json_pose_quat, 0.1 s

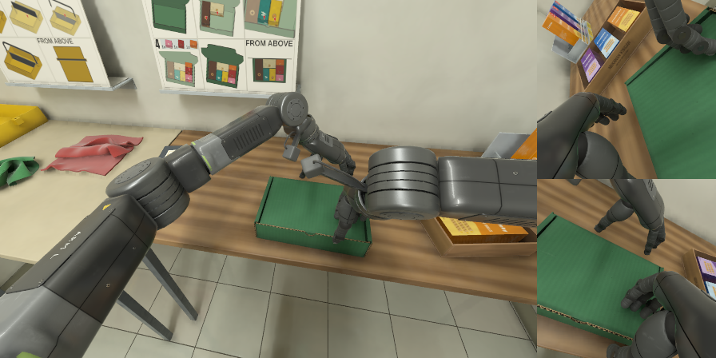R 457 -63 90, -9 17 -98, 98 -17 -12, 51, tips 15 15 125, 21 79 125, 4 84 127, -13 79 121, -27 81 109. L 632 -36 65, 17 0 -99, -4 100 -1, 96, tips 15 11 123, 21 -105 125, 4 -105 125, -13 -106 122, -28 -104 102. Base. Head 11 34. Camera 162 16 475, 72 16 -68, 18 -98 -3
{"right": {"position": [0.457, -0.063, 0.090], "rotation": [0.094, -0.766, -0.636, -0.017], "gripper": 0.051, "thumb": [0.015, 0.015, 0.125], "index": [0.021, 0.079, 0.125], "middle": [0.004, 0.084, 0.127], "ring": [-0.013, 0.079, 0.121], "little": [-0.027, 0.081, 0.109]}, "left": {"position": [0.632, -0.036, 0.065], "rotation": [0.086, -0.021, 0.996, -0.001], "gripper": 0.096, "thumb": [0.015, 0.011, 0.123], "index": [0.021, -0.105, 0.125], "middle": [0.004, -0.105, 0.125], "ring": [-0.013, -0.106, 0.122], "little": [-0.028, -0.104, 0.102]}, "base": [0.000, 0.000, 0.000], "head": [0.187, 0.586]}

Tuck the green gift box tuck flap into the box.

{"right": {"position": [0.483, -0.071, 0.113], "rotation": [0.073, -0.668, -0.741, -0.001], "gripper": 0.035, "thumb": [0.016, 0.028, 0.123], "index": [0.021, 0.073, 0.124], "middle": [0.004, 0.075, 0.124], "ring": [-0.013, 0.074, 0.121], "little": [-0.028, 0.077, 0.109]}, "left": {"position": [0.632, -0.004, 0.087], "rotation": [0.081, -0.071, 0.994, -0.024], "gripper": 0.094, "thumb": [0.015, 0.007, 0.124], "index": [0.021, -0.102, 0.126], "middle": [0.004, -0.104, 0.125], "ring": [-0.013, -0.105, 0.122], "little": [-0.028, -0.103, 0.102]}}
